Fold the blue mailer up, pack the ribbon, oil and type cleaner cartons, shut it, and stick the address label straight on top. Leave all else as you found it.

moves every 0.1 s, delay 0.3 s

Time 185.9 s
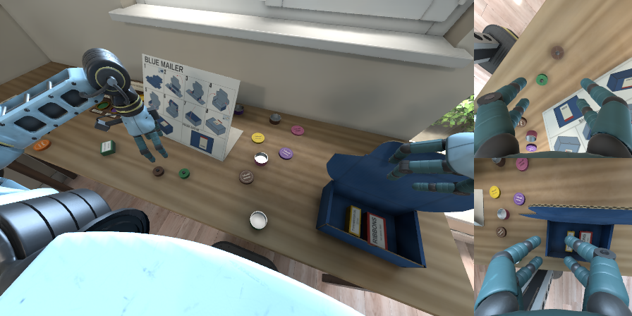C556 R587572290493595530592517466034t519475631i519525631m481525631r481475631e627542210 L433599332501600500459501591087t518552631i519449631m481449631r481551631e383563276 E520555

L428503524501499502500
L428503524
L429505524
L431510524501499501500
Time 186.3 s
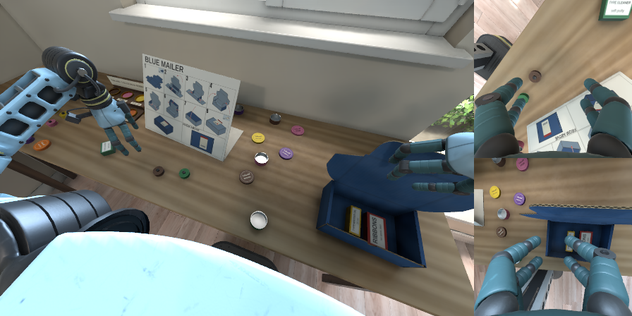C556 R587572290493595530592517466034t519475631i519525631m481525631r481475631e627542210 L409601341501600499459501591090t518554631i519447631m481447631r481553631e382565272 E520555

L433517523
L440526520
L450531516
L465527511
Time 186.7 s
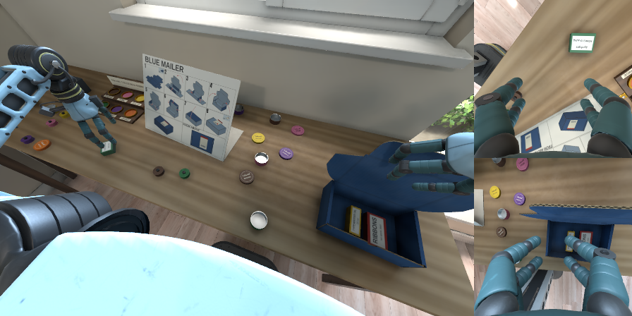C556 R587572290493595530592517466034t519475631i519525631m481525631r481475631e627542210 L385604349502600499458501591091t518554631i519447631m481447631r481553631e382561275 E520555

L479518506
L490508503
hold
hold
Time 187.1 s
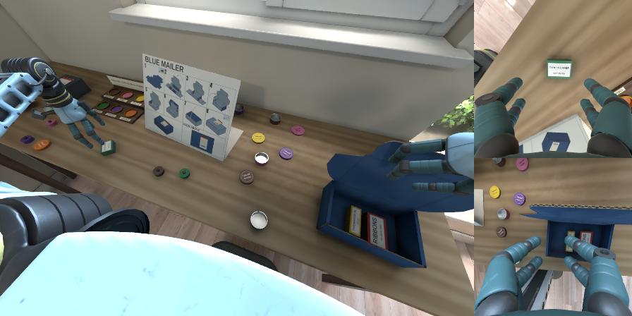C556 R587572290494595530592517466034t519475631i519525631m481525631r481475631e627542210 L369614355501600499457501590091t518554631i519447631m481447631r481553631e384558280 E520555

hold
L499511500t500494500i500505500m500505500r500495500
L498522502500501501500
L497530502500502501500m500505500r500495500
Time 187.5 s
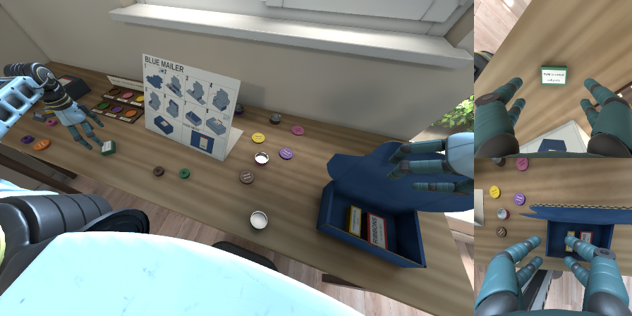C556 R587572290494595530592517466034t519475631i519525631m481525631r481475631e627542210 L367615355500600500457500590091t518554631i519447631m481447631r481553631e384558281 E520555

L498530502t500496501i500505501m500506501r500494501
L498529500501501500500t500499500i500501500m500501500r500499500
L500526499
L500522499t500501500
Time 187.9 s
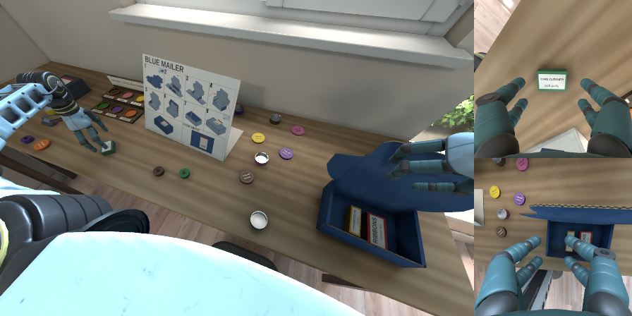C556 R587572290494595530592517466034t519475631i519525631m481525631r481475631e627542210 L366625356500600499459500591078t518547631i519452632m481453631r481547631e384558283 E520555

L501517499
L500510499
hold
hold
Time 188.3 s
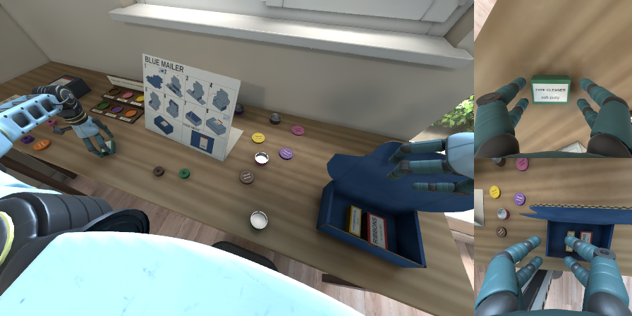C556 R587572290494595530592517466034t519475631i519525631m481525631r481475631e627542210 L366633356500600500459500591079t518548631i519452631m481452631r481548631e385558285 E520555

hold
Lt500495500i500504500m500505500r500495500
hold
Li500504500m500505500r500495500
Lt500495500i500504500m500505500r500495500
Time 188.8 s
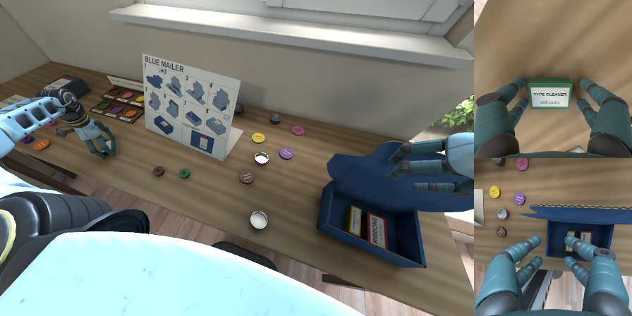C556 R587572290494595530592517466034t519475631i519525631m481525631r481475631e627542210 L366634356500600500459500591078t518547631i519452631m481452631r481548631e385558285 E520555

Lt500495500i500505500m500505500r500495500
Lt500495500m500505500r500495500
Lt500495500i500505500m500505500r500495500
Lt500495500i500505500m500505500r500495500
Lt500495500i500505500m500505500r500495500
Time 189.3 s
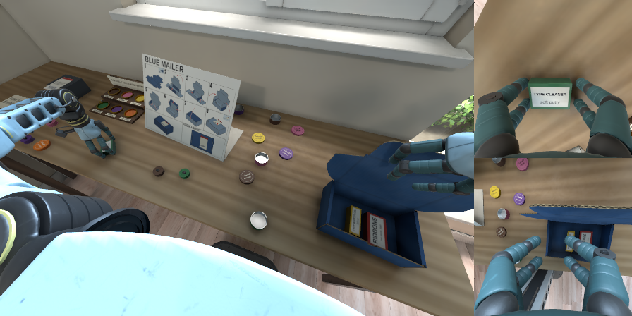C556 R587572290494595530592517466034t519475631i519525631m481525631r481475631e627542210 L366634356500600500459500591065t518540631i519458631m481459631r481541631e385558285 E520555

Lt500495500i500505500m500505500r500495500
Lt500498500i500503500m500503500r500497500
Lt500495499i500508499m500508499r500492499
Lt500492498i500514498m500514498r500487498
Lt500491498i500515498m500515498r500486498
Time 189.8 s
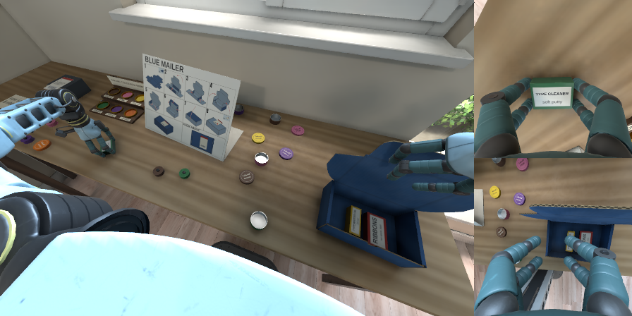C556 R587572290494595530592517466034t519475631i519525631m481525631r481475631e627542210 L366634356500600500459500591056t518534631i519462631m481463631r481536631e385557285 E520555

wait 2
L501483499
L501466499
L501452499
L501448498
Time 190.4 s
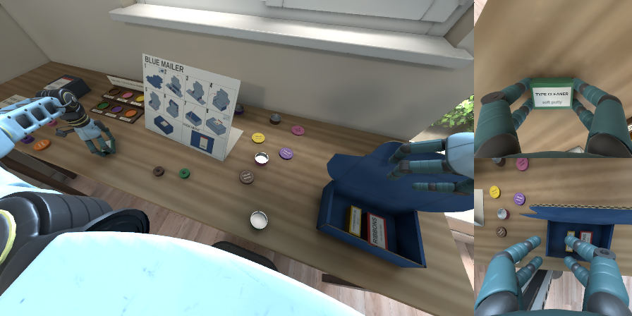C556 R587572290494595530592517466034t519475631i519525631m481525631r481475631e627542210 L366634356500600500459500591054t518534631i519463631m481464631r481535631e385558285 E520555

L506447498500501500500
L514448496500502500500
L532454492499505500500
L549464487499507500500
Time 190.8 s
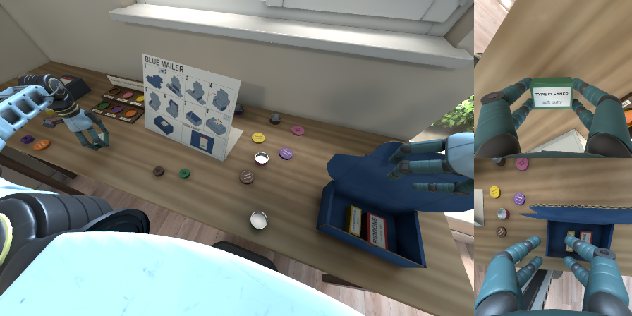C556 R587572290494595530592517466034t519475631i519525631m481525631r481475631e627542210 L366618356500600501459499591054t518534631i519463631m481464631r481535631e384557281 E520555

L565477484499509500500
L574488482500511500500e498507490
L579495481499512499500e499506495
L580498480499512499500
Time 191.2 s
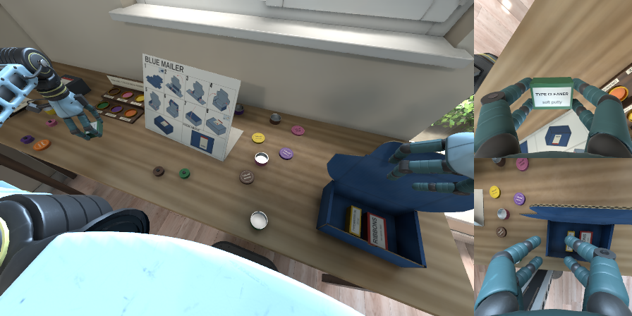C556 R587572290494595530592517465034t519475631i519525631m481525631r481475631e627542210 L380603353499600501466499594054t518534631i519463631m481464631r481535631e382558277 E520555

L580499480499512499500
L580499480499512499500
L580498480499512498500
L580498480499512498500
